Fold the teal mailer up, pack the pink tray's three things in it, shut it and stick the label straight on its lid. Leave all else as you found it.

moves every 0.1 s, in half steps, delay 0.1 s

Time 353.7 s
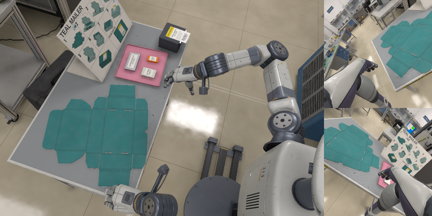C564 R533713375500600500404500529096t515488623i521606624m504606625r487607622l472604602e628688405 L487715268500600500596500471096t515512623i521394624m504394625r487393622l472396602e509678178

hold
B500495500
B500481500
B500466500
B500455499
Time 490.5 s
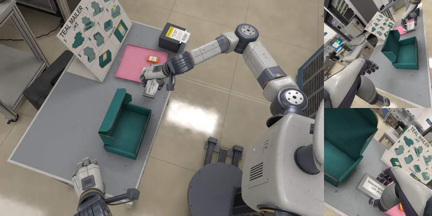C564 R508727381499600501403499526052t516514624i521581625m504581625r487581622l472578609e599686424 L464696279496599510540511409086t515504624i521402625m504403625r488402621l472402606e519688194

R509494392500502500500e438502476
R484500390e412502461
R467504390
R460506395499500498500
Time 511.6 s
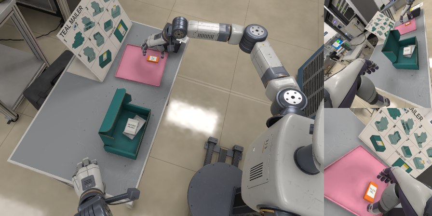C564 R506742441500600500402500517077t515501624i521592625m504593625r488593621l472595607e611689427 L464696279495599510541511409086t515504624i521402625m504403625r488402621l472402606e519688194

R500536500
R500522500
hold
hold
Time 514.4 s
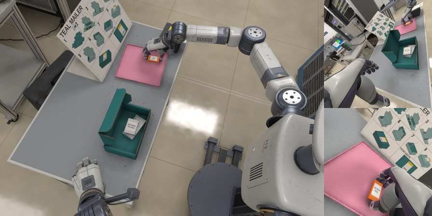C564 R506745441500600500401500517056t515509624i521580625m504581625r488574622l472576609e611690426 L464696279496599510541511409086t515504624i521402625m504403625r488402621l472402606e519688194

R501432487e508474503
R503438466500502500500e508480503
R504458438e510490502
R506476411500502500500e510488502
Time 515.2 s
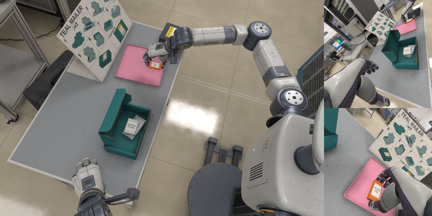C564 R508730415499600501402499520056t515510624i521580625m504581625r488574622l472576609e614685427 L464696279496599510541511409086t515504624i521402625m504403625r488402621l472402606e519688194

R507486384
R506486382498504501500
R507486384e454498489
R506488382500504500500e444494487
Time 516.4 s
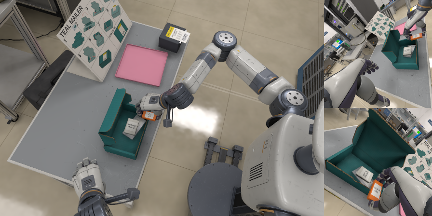C564 R501727344500600500403500525056t515510624i521580625m504581625r488574622l472576609e571686408 L464696279495599510541511409086t515504624i521402625m504403625r488402621l472402606e519688194

R456506406t499512499i501492499 Le501494497
R442508425
R422512444
R417516463
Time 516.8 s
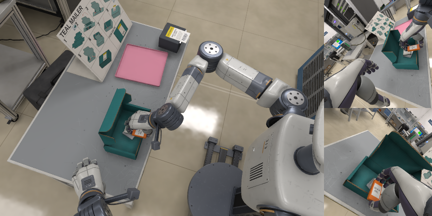C564 R489728328500600501403500526056t514509624i522579625m504581625r488574622l472576609e557685393 L464696279495599510541511409086t515504624i521402625m504403625r488402621l472402606e519687194

R425512477
R449508487t502512500
R476502495
hold
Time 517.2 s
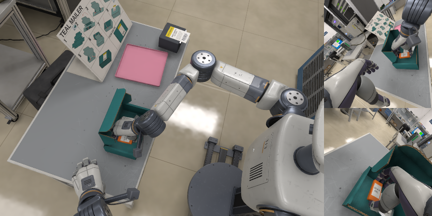C564 R478730324500600501403500526056t515509624i522579625m504580625r488574622l472576609e552686385 L464696279496599510541511409086t515504624i521402625m504403625r488402621l472402606e519687194

hold
hold
R500516500
R502536499
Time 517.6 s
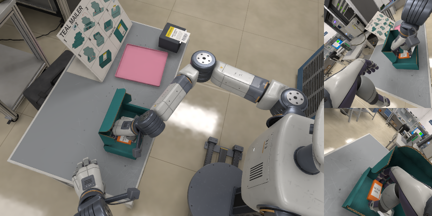C564 R478731324500600500403500526056t515509625i522579625m504580625r488574622l472576609e552687385 L464696279495599510541511409086t515504624i521402625m504403625r488402621l472402606e519687194

R502556499
R500564500
R500558500
R500546500e501516497
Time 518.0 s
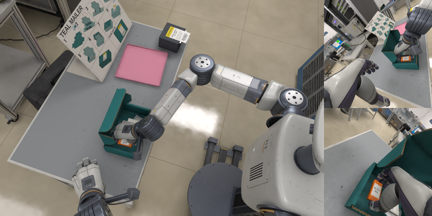C564 R478742324500600500403500526056t515509625i522579625m504580625r488574622l472576609e553693385 L464696279496599510541511409086t515504624i521402625m504403625r488402621l472402606e519687194

R500534500
R500524500
R502514499
R500506500
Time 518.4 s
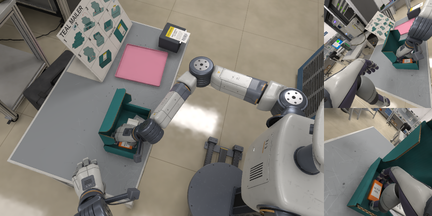C564 R479747324500600500403500526056t515509625i522579625m504580625r488574622l472576609e553695385 L464696279495599510541511409086t515504624i521402625m504403625r488402621l472402606e519687194

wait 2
Rt501506500i499496500m500498500
Rt500499500i500499500m500499500
Rt500498500i500502500m500502500r500502500l500502500
Rt500496500i500504500m500505500r500505500l500505500
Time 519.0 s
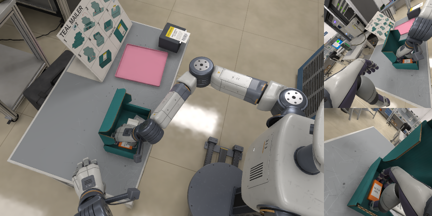C564 R478747324500600500403500526058t515507625i522580625m504581625r488574622l472576609e553695385 L464696279495599510541511409086t515504624i521402625m504403625r488402621l472402606e519687194

Rt500495500i500509500m500508500r500513500l500512500
Ri500510500m500508500r500513500l501511500
Ri499509500m500507500
Rt500499500i499506500
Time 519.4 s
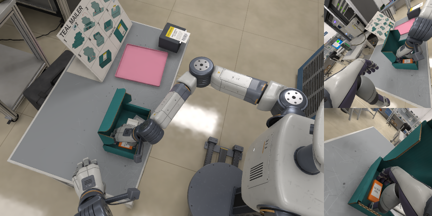C564 R479748324500600500403499526070t515503625i522589625m504588625r488587622l473588609e553695385 L464696279495599510541511409086t515504624i521402625m504403625r488402621l472402606e519687194

Rt500502500i499500500m500502501l500502499
Rt500506500i500495500m500498500
Rt501514500i500490500m500495500
Rt501522499i500487500m500492500
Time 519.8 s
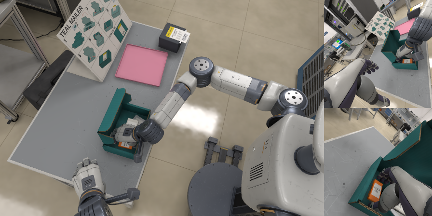C564 R479747324500600500403500526066t515506625i521587625m504588625r488589622l473590608e553695385 L464696279495599510541511409086t515504624i521402625m504403625r488402621l472402606e519687194

R501490502t501519499i500492500m500495500
R501468502t501510499i500494500m500494500r500489500l500495501
R502440499t500498500i500498500m500496500l500489501
R504420498t500496500i500499500m500497500
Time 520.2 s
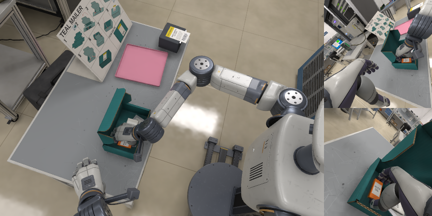C564 R479742325500600500403500526057t515512625i521584626m504584625r488580622l473585609e553693385 L464696279496599510541511409086t515504624i521402625m504403625r488402621l472402606e519687194

R513424501
R529444507e509468520
R553464517e523480538
R577474528e533484551
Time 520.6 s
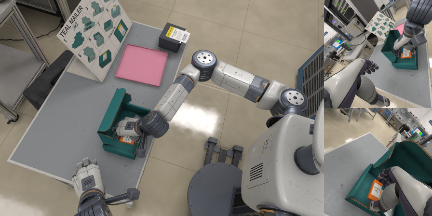C564 R484730326500600500403499526059t515509625i521583626m504583625r488578622l473580609e555687389 L464696279496599510541511409086t515504624i521402625m504403625r488402621l472402606e519687194

R586480544
R574484562
R555488583
R545496600e581494579
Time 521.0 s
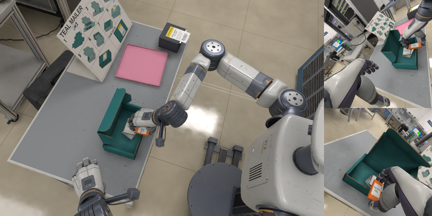C564 R499726337499600500403499526059t515509625i521583626m504583625r488578622l473580609e566686403 L464696279495599510541511409086t515504624i521402625m504403625r488402621l472402606e519688194

R541498611
R538496614
R536498611 L496502510
R532498601498500501500 L484500529
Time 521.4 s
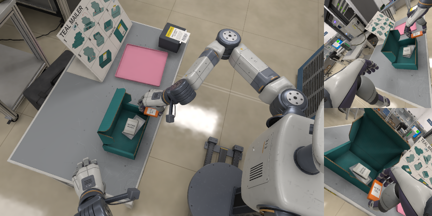C564 R506726357500600500403499526059t515509625i521583626m504583625r488578622l473580609e579685414 L464696279495599510541511409086t515504624i521402625m504403625r488402621l472402606e519687194

R523502579490496502500 L468500553
R508504555479492507500e579502532 L456498575
R496506528470488511500 L448500592
R490508507465486510500 L444500598
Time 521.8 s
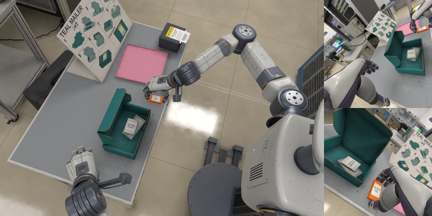C564 R509726371496599488402498521059t515509625i521583626m504583625r488578622l473580609e600686424 L456696293496599510541511409086t515504624i521402625m504403625r488402621l472402606e512686208

R487508495463486511500 L444500598500498500500
R485508489464486513500 L446500599
R484508487464486513500 L460504601
R482508488464486513500 L482510606
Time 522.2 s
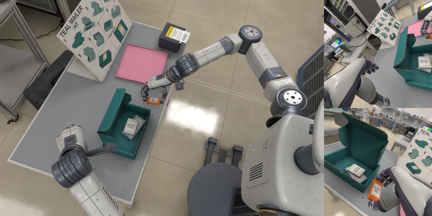C564 R506728368491593464401495512059t515509625i521583626m504583625r488578622l473580609e606690425 L446696312497599510542510410086t515504624i521402625m504403625r488402621l472402606e508681231

R482512488466486512500 L504516607e499488585
R486522488472490510500 L519520607e503494575
R492530491481494506500 L527522599e508496564
R497534497 L527524589
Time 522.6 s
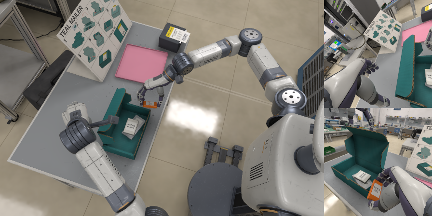C564 R503731365488583446401490506059t515509625i521583626m504583625r488578622l473580609e608694425 L448700333496599509542510410086t515504624i521402625m504403625r488402621l472402606e508680247

R497534499 L522522573
R500534500 L519522559
R502532499500500500500 L513516540
hold
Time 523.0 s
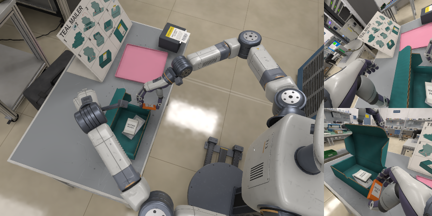C564 R503735366485582444401487506059t515509625i523584625m504583625r488578622l473580609e609696425 L453703346496599510542511410086t515504624i521402625m504403625r488402621l472402606e510680256

L495506504
hold
L496504500
R500522496
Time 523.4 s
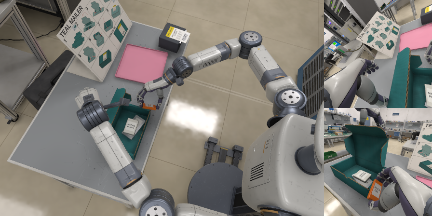C564 R503735366484581444401485506059t515509625i523583625m504583625r488578622l473580609e609696425 L453704346496599510542511410086t515504624i521402625m504403625r488402621l472402606e510681256

R499510494502500490500
R499492492502502490500
R502472488505504491500
R507454486509504492500
R509456481518506492500
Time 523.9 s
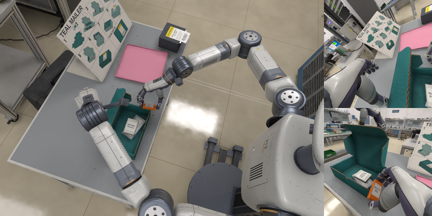C564 R503732364486583446401489508059t515509625i521583625m504583625r488578622l473580609e608694425 L452704346496599510542510410086t515504624i521402625m504403625r488402621l472402606e510681256

R506474478528510488500e463474494
R501490476533514486500e450476491
R497494477536514487500
R499496477536514487500
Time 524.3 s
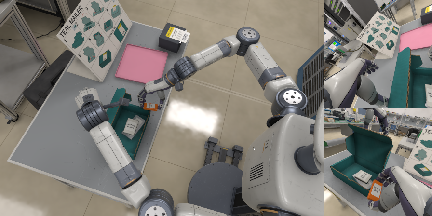C564 R504727361490592463401495514059t515509625i521583625m504583625r488578622l473580609e599690424 L452704346496599510542511410086t515504624i521402625m504403625r488402621l472402606e510681256

R501494476534514488500
R500494474534514488500
R495496467534514488500
R488498451530512489500
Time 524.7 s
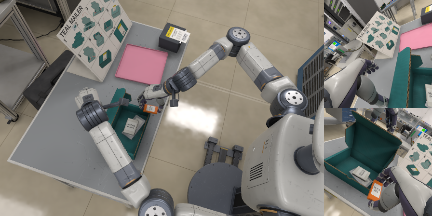C564 R504726357496599487403499523059t515509625i521583625m504583625r488578622l473580609e585686418 L453704346496599510542511410086t515504624i521402625m504403625r488402621l472402606e510681256

R480500432523508492500
R471502412513504495500e408490432
R467504401506502498500e412490425
R459506402
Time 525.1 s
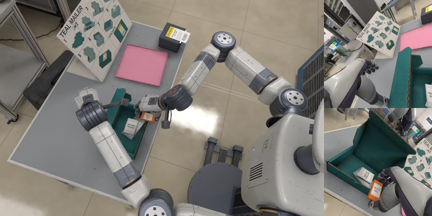C564 R500726343500600500404500528059t515509625i521583625m504583625r488578622l473580609e567684405 L452704346496599510542511410086t515504624i521402625m504403625r488402621l472402606e510681256

R451508414
R431508436
R418514455
R420518471
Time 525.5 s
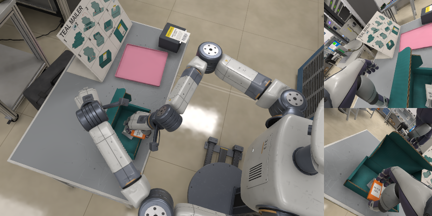C564 R488728328500600501404500528059t515509625i521583625m504583625r488578622l473580609e555685390 L452704346496599510542511410086t515504624i521402625m504403625r488402621l472402606e510681256

R435524480
R461542490e487514475
R484560498
R496568502
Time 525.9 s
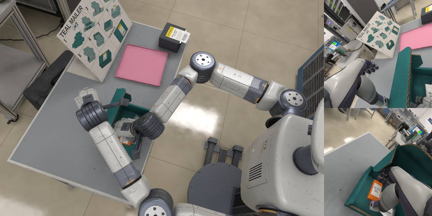C564 R477734324500600501404500528059t515509625i521583625m504583625r488578622l473580609e552688384 L452704346496599510542511410086t515504624i521402625m504403625r488402621l472402606e510681256

R500566500
R500550500
R500536500
R500518500
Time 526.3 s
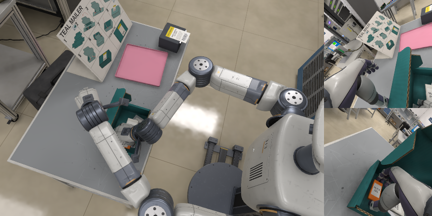C564 R477746324500600501404500528059t515509625i521583625m504583625r488578622l473580609e552694383 L452704346496599510542511410086t515504624i521402625m504403625r488402621l472402606e510681256

R500506500
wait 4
Rt500498500i500502500m500502500r500502500l500502500
Rt500495500i500505500m500505500r500505500l500504500
Rt500492500i500509500m500510500r500513500l500511499
